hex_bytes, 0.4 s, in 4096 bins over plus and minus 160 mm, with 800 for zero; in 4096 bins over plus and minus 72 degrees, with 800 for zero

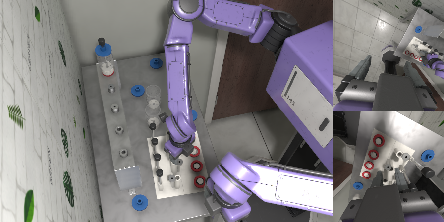R 40 1131 536, 0 100 0, -70 0 -72, 36. L 124 836 255, 0 100 0, -44 0 90, 94. Base. Camera 2020, 0 85 53, 100 0 0

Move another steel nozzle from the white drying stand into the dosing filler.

8077F681C8008008009DA800800800800800800000800800800
